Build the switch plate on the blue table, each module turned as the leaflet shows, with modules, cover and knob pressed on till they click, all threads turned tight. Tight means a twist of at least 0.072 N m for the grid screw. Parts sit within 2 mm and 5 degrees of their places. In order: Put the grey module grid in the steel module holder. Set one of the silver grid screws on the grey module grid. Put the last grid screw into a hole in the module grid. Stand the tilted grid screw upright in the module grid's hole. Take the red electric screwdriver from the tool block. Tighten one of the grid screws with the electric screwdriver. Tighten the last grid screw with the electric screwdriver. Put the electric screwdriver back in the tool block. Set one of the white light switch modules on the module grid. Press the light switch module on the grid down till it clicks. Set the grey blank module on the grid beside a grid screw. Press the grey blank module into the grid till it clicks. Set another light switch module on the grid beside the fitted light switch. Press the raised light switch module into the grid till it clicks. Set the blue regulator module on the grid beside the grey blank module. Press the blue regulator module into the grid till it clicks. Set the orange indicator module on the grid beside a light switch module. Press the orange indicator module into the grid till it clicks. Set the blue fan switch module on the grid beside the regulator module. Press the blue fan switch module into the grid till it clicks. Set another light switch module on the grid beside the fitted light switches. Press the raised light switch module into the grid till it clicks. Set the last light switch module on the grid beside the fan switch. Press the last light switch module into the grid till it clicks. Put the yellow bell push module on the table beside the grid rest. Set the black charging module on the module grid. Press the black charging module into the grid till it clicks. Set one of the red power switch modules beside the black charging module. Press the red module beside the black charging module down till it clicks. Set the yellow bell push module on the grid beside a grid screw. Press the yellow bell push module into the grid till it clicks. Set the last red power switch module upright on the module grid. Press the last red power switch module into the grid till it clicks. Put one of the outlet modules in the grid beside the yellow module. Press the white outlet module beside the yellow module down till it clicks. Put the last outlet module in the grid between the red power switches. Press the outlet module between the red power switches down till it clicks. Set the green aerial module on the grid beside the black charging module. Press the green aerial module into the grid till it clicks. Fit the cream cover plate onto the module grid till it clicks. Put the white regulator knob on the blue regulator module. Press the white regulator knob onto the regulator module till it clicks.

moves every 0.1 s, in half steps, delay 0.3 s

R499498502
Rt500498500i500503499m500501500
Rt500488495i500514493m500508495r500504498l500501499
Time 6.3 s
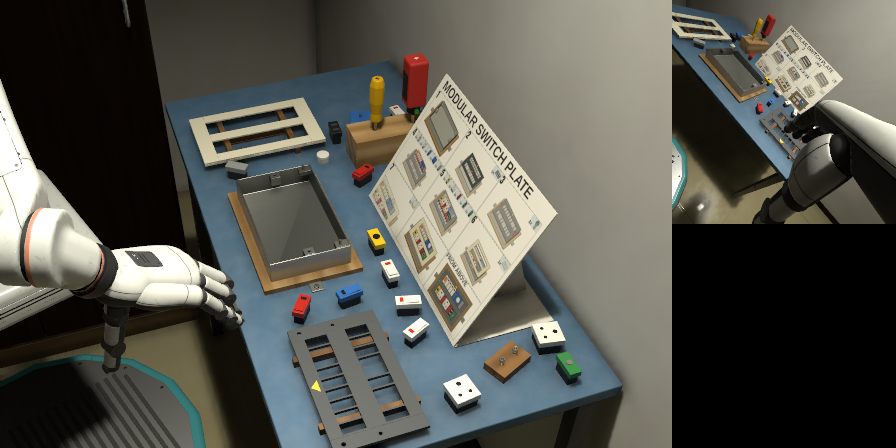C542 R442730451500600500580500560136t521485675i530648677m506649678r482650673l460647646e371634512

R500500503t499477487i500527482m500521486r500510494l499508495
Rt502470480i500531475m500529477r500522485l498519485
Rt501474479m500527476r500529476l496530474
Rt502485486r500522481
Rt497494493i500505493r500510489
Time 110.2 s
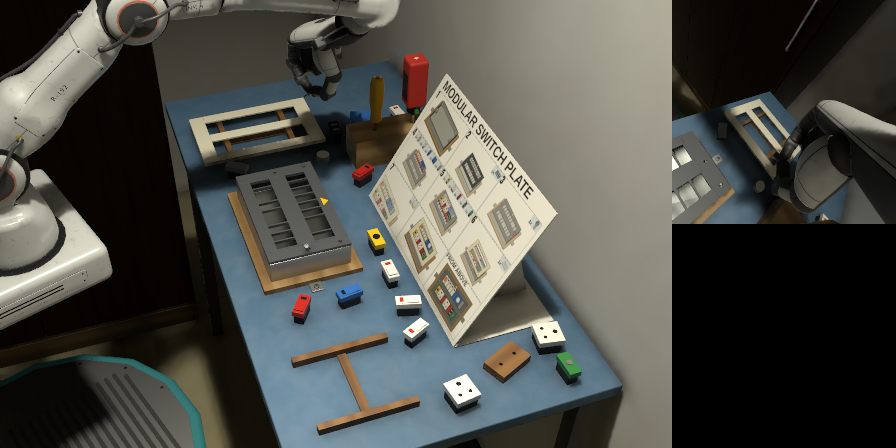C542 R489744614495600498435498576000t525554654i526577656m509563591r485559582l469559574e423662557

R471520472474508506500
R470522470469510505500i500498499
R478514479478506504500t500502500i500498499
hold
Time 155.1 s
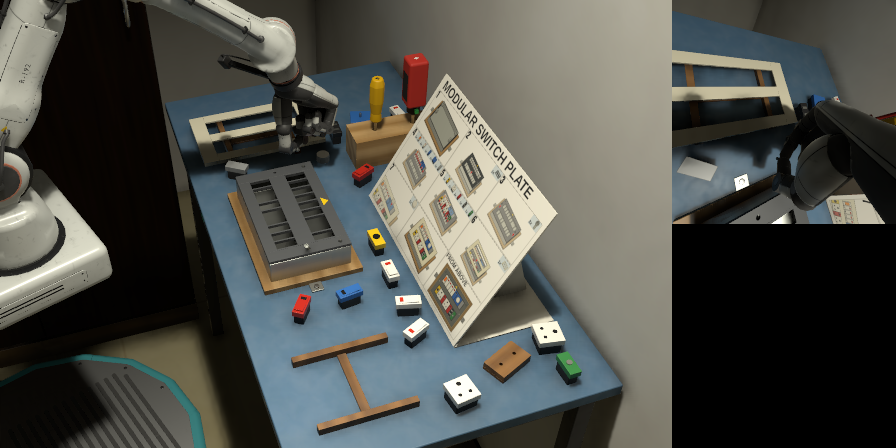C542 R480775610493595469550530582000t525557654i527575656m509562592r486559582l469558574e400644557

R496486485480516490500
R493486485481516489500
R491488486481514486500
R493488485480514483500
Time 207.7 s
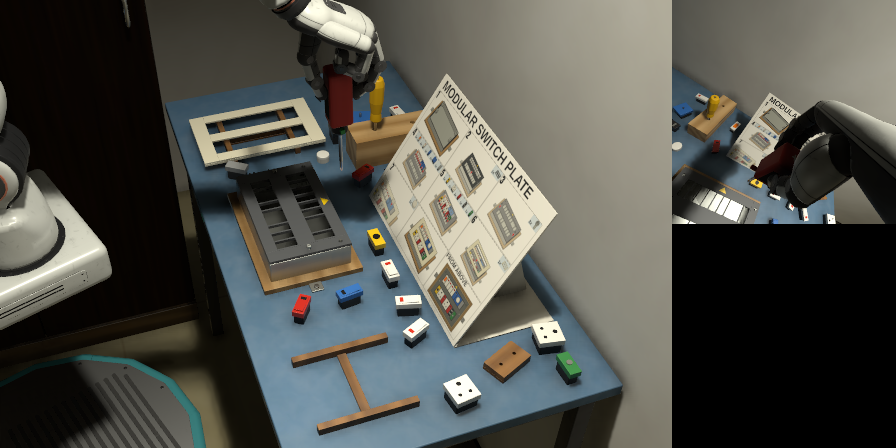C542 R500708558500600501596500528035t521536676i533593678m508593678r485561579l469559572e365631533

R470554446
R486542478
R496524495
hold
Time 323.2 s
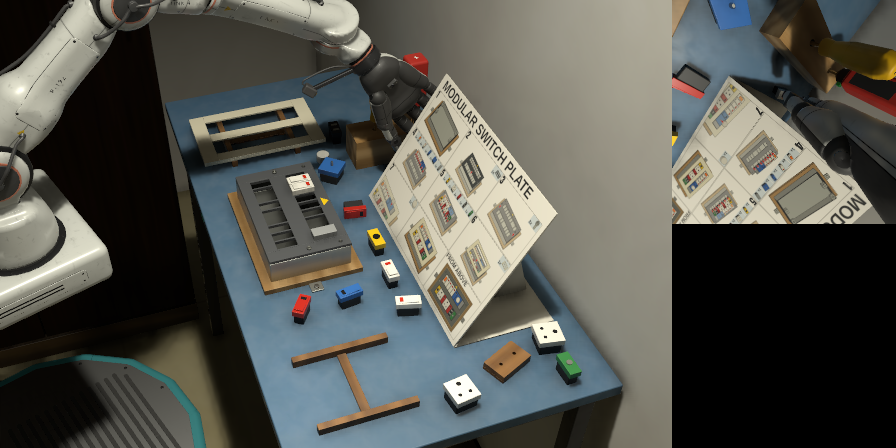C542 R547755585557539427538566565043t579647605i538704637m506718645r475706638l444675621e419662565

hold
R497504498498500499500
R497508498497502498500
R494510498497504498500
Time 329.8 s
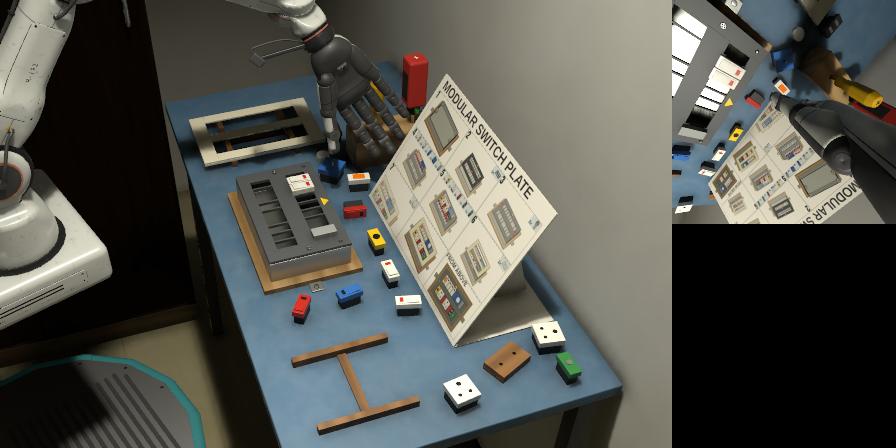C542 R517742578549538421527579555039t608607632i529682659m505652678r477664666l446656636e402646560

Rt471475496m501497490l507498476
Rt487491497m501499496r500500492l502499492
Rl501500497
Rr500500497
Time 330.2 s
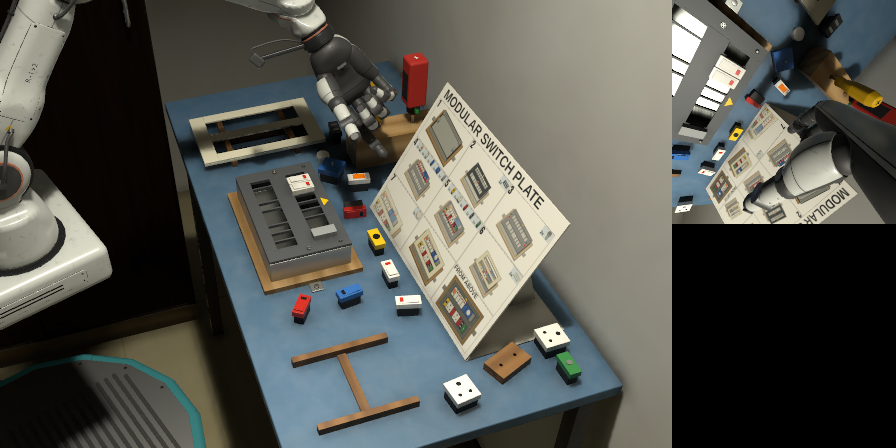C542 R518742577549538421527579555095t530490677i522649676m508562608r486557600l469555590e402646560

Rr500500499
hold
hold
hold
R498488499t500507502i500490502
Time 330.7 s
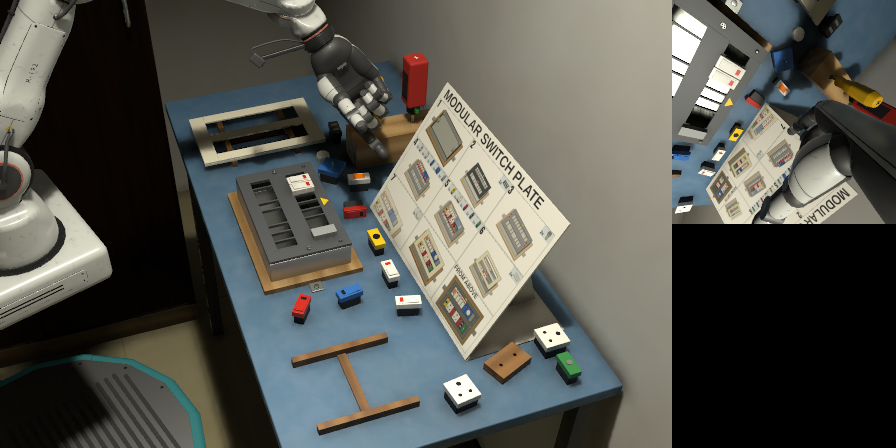C542 R518742577548538421527579555100t522484675i521649676m509562606r486557594l470555585e402646560

R498478499t500513502i500484502
R497476498506500499500t500515501i500483501
R494484498511500498500i500488500
R494492498517498500500t500505500i500488500
R492500497522498501500i500487500
R491516496528496503500t499486498i500487500
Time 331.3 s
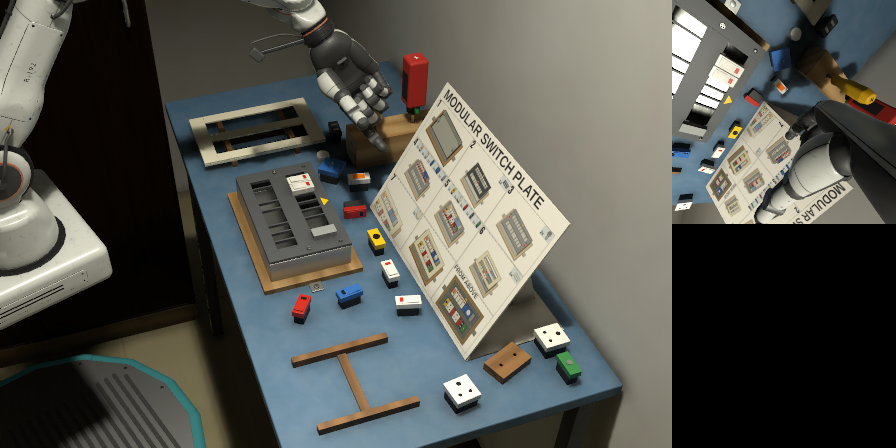C542 R517739578549540422528577557078t522497677i521631678m509562606r486557594l470555585e400644558

R490532497534494505500i500488500
R489536495535494506500i500488500
R492532494534494507500i500488500
R494528495530492507500t501511502i501496500m500500499r500500499l500500499
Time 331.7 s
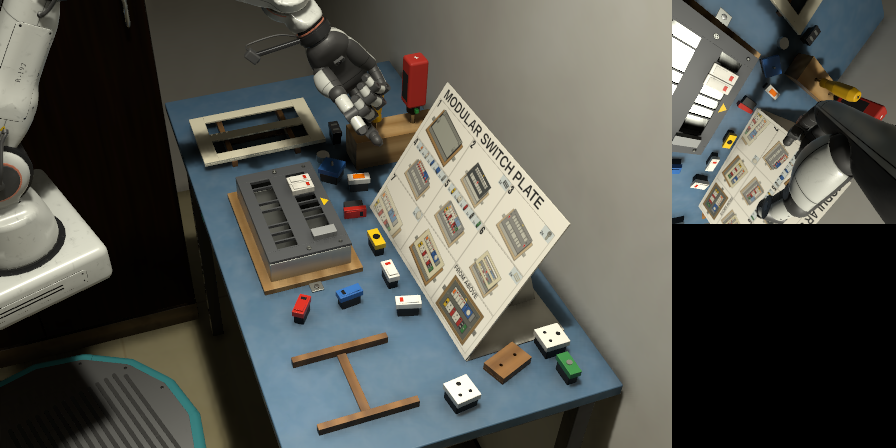C542 R516742578550553432525566570074t521493677i521615678m509562606r486557594l470555585e396641553

R494528495527492507500t500505501i500499500m500501500r500501500l501500500
R492526494526492509500t500508500i500498500
R494524495523494509500t500509499m500500501
R494524495522494511500
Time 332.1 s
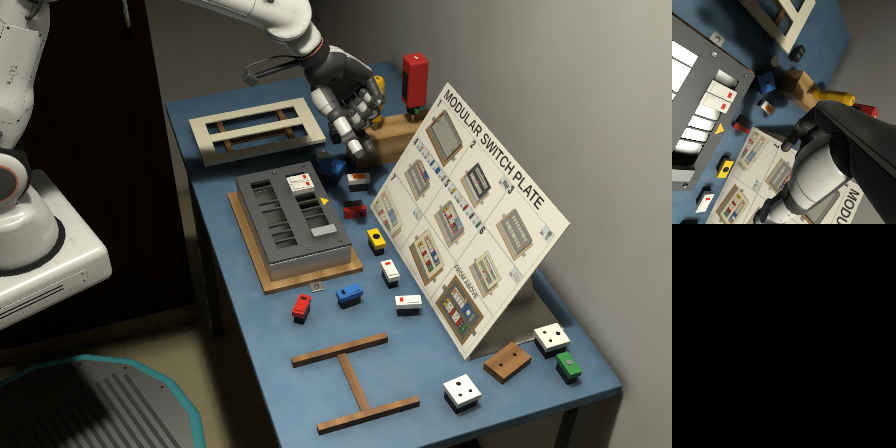C542 R514750579550570448518550585068t521493677i522605678m509562605r486557594l470555584e395639548

R494526495522492511500t500511500
R494528495523490512500t500512500
R494530495527490514500t500513500
R496532495528488516500t500512500
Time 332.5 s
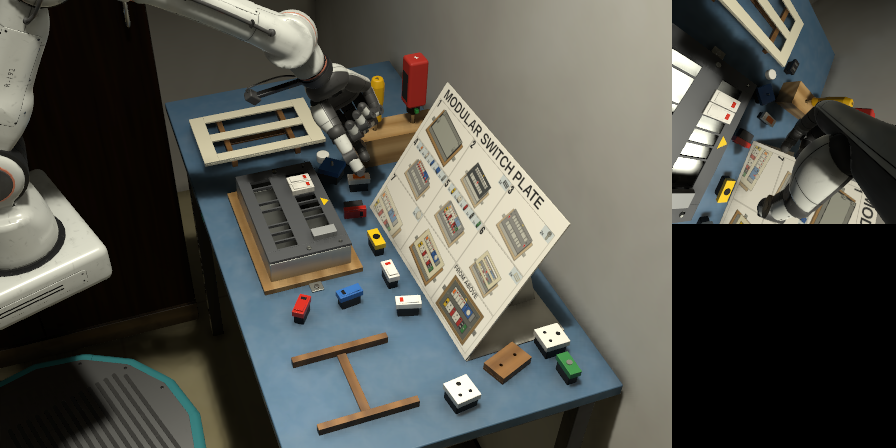C542 R513756579547580463511536592057t522504677i522603678m509562606r486557594l470555585e398640544

R496536495529486518500t500512500
R495544494528484520500t500512500
R495548494528484520500t500502500i500497500
R496546495524488518500t501510499i501488498m500500497r500500497l500501498
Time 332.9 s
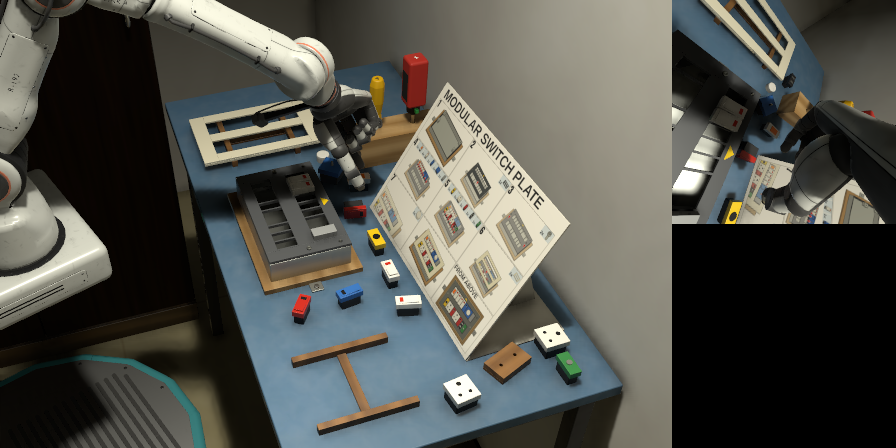C542 R511763579540590483500519598042t521518677i522603678m509562606r486557594l470555585e405644541

R497542498518490513500t500502500i499500500m500501500r500499500l499500500
R496536499511492508500t500504500i500499500m500501500
R497528498505496506500t500501500i499507501m500500502r500500501l500499501
R497514498t500501500l501500500
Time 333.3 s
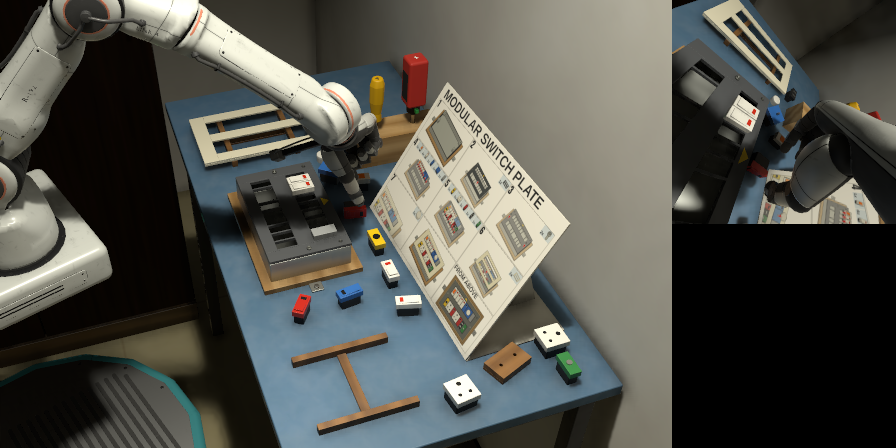C542 R510774579528596503489500599029t522529676i522596677m509562604r486557593l470556584e417652537

hold
R497498500
hold
hold
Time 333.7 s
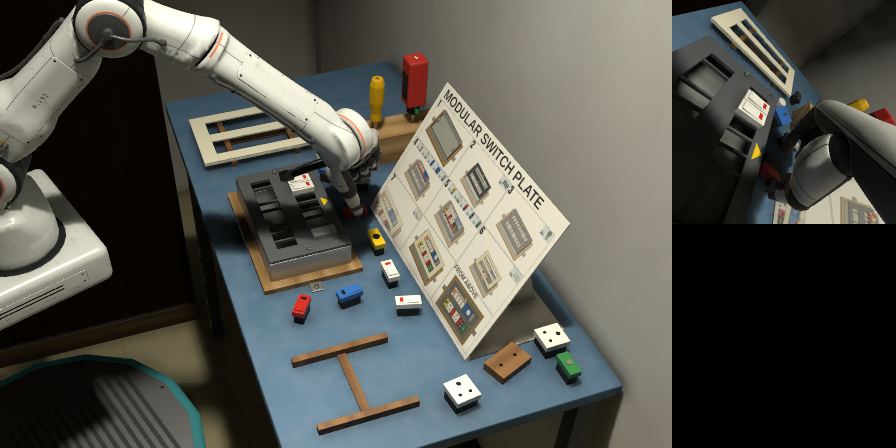C542 R509779579524597508486496599030t522530676i522602678m509562606r486557594l470555585e421655537

hold
R498508499
R498518499
R498522499
R498518499
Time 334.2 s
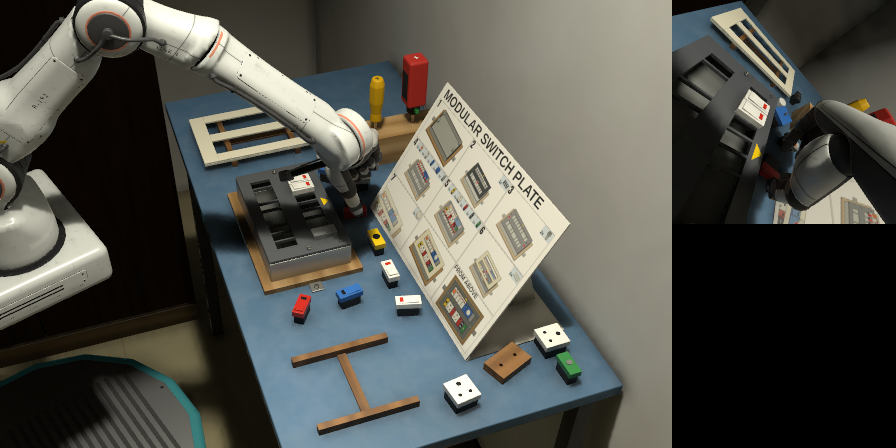C542 R509779579524597508486496599030t521530676i522602678m509562606r486557594l470555584e421655537

R498516499
R497512500
R497506500
hold
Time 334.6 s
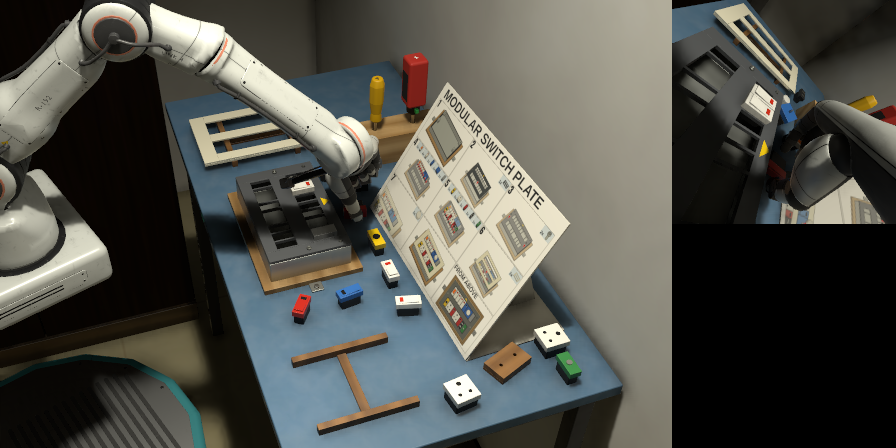C542 R509784579524597508486496599030t521530676i522602678m509562606r486557594l470555584e423657537

R498502499501500498500
hold
hold
Rt500502500i500497500
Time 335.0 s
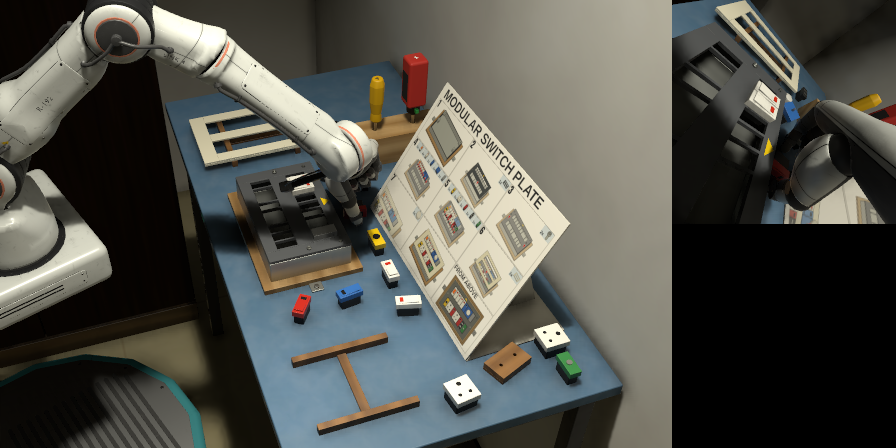C542 R509785579524597507486496599030t521530676i522602678m509562606r486557594l470555584e423658537

Rt500504500i500495500
hold
Rt500504500i500495500
Rt500504500i499495500
Rt500504500i499495500
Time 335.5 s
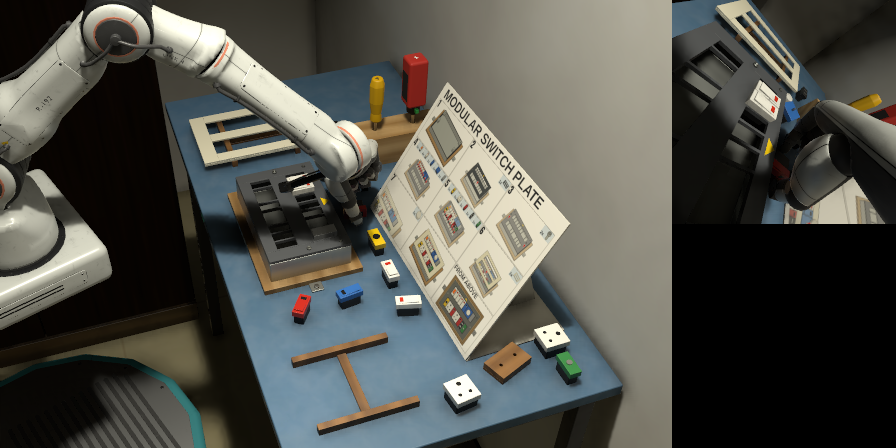C542 R509785579525597507486496599027t521532676i522599678m509562606r486557594l470555584e423657537

Rt501505500i500494500
Rt501505500i501494500
Rt501505500i501494500
Rt501505500i500494500
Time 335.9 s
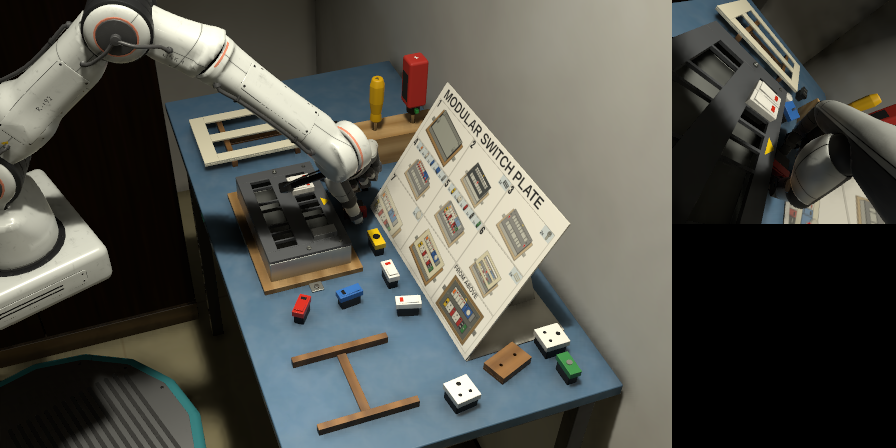C542 R509785579525597507486496599022t520534677i521594678m509562606r486557594l470555584e423657537

Rt501502499i500498499
Rt501508498i500493497m500500498r500500499l500500499
Rt502514497i502487496m500499495r500500496l500500496
Rt502519496i502485496l501501496
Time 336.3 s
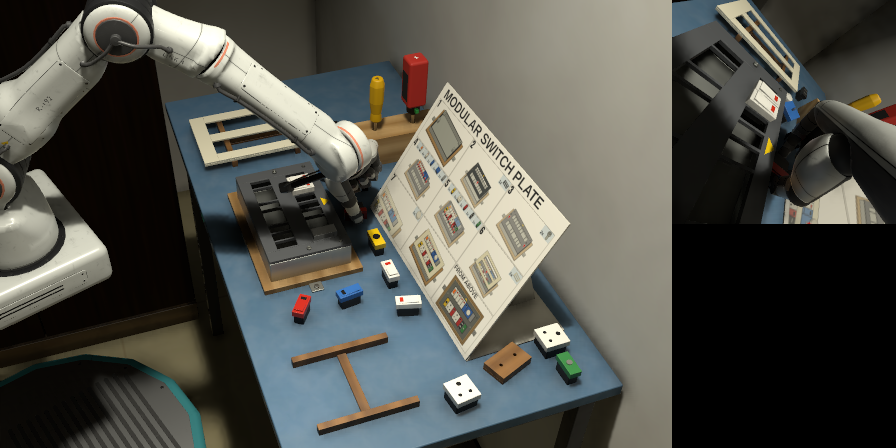C542 R510785579525597507486496599018t520536677i522589679m509562606r486557594l470555584e423657537

Rm500500495r500500496l501501496
Ri502486496m500500495r499500496l501501496
Ri502485495r499500496
Rm500500496r500501496l500501497
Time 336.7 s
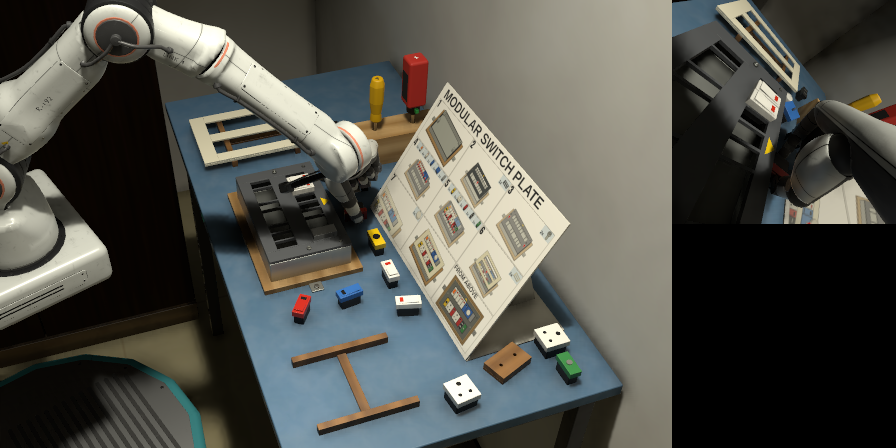C542 R510785579525597507486496599016t520537677i522587678m509561601r486557590l470556581e423658537

Rm500500496r500501496l500501497
hold
Rt503518496m500500496r500501496l500501497
hold
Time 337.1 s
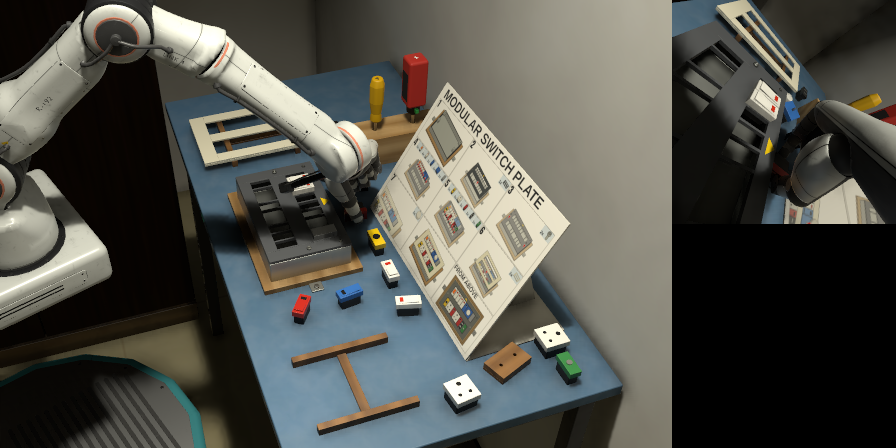C542 R509785579525597507486496599016t520537677i522587678m509562596r486557585l470557577e423658537

Rm500501496r500502498l500501498
R496500502
Ri502486496m500502498r499502499l500501499
R496496502
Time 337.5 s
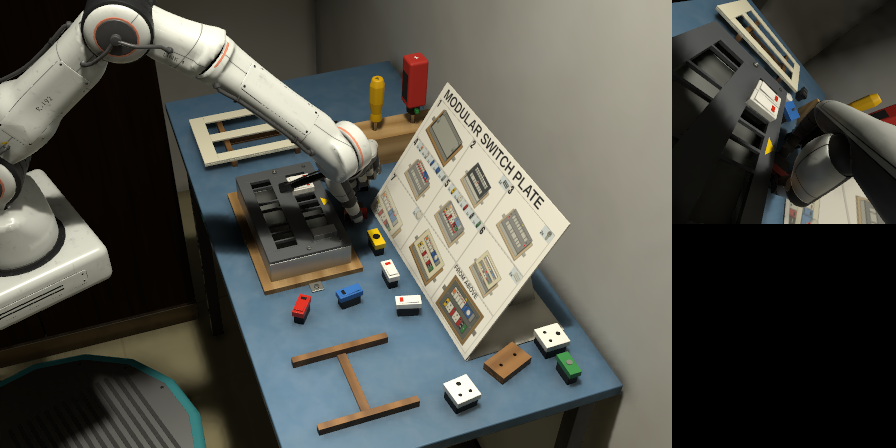C542 R510785579525597507486496599016t520537677i522587678m509562592r486558581l469559573e423658537

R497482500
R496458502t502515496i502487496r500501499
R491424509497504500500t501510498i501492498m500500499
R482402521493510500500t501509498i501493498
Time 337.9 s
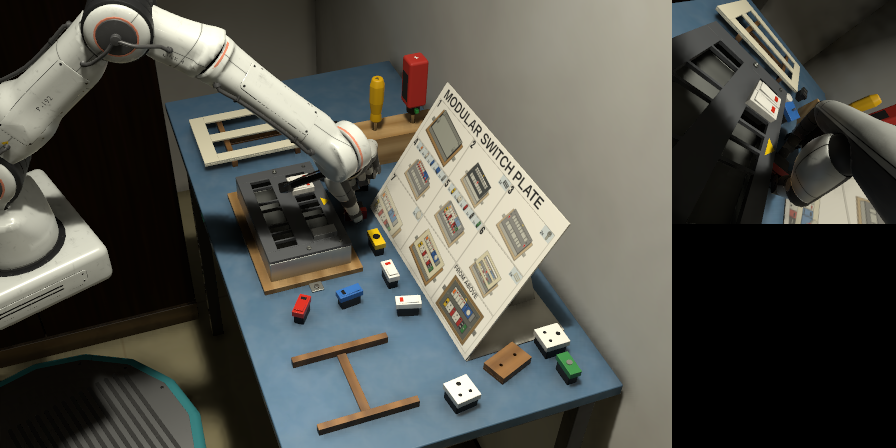C542 R509785579525597507486496599017t521538677i522587678m510564589r486560580l469560572e423657537

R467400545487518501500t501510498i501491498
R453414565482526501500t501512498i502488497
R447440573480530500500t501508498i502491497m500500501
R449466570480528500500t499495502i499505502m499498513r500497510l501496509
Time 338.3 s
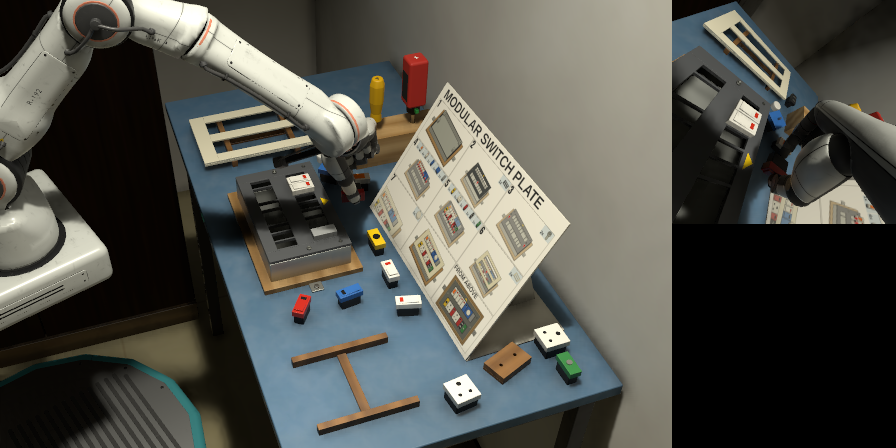C542 R507768582525597503492499600013t521541676i522586678m510564588r486561579l469560572e410647539

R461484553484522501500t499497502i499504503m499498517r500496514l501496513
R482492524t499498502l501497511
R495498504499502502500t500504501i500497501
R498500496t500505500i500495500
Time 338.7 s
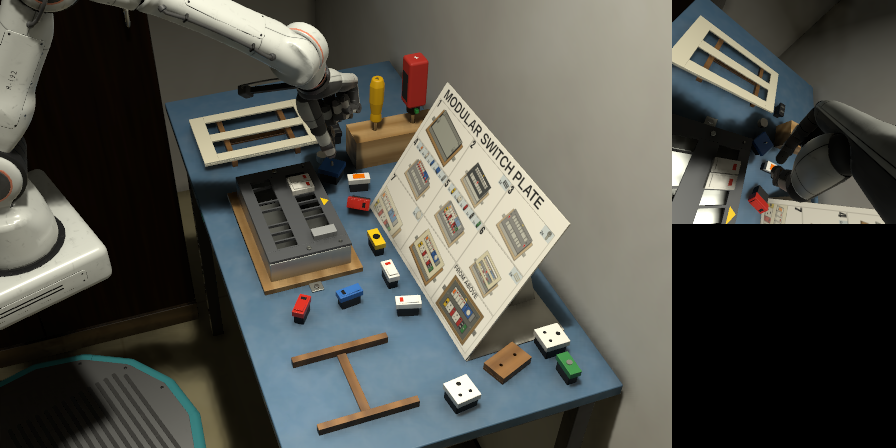C542 R496757597523596483513514598002t522547675i523580677m509562595r486559585l469557577e396639546

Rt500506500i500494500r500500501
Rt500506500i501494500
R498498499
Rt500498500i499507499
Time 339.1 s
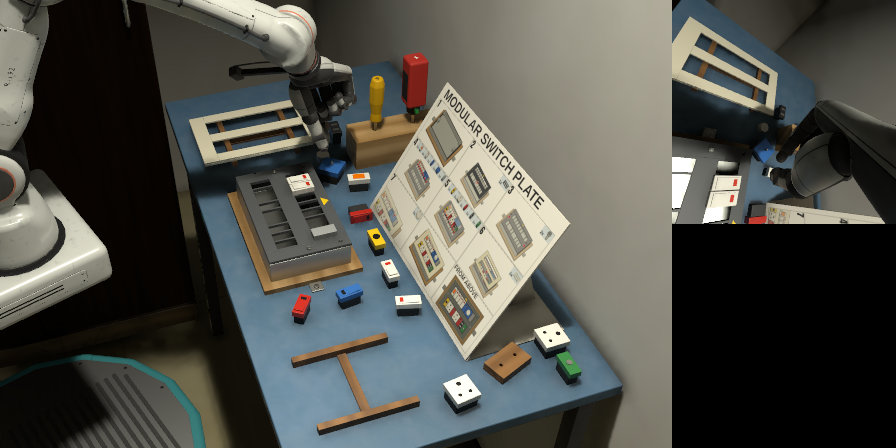C542 R495757598522596481515516598000t521550677i523579679m509562605r486557593l470555585e396639546

Rt500491500i498517501
Rt500485500i498520500
Rt500485500i499516500
hold
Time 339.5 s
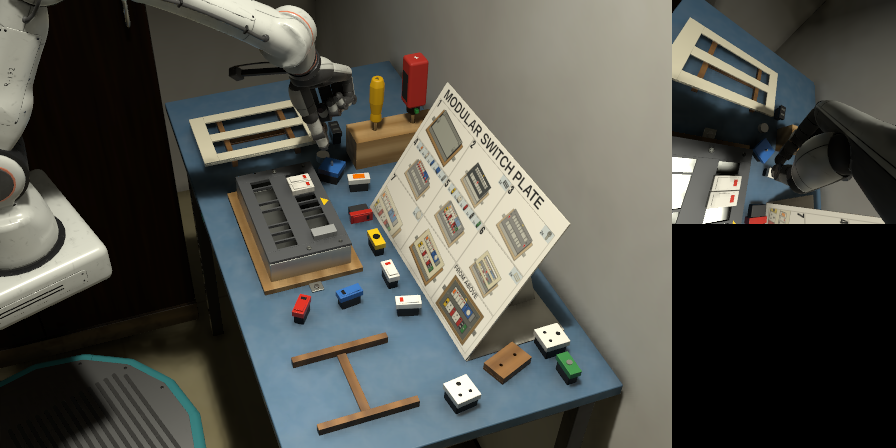C542 R495757598522596481515516598000t521553677i523577678m509562605r486557594l470556585e396639546

hold
hold
hold
hold
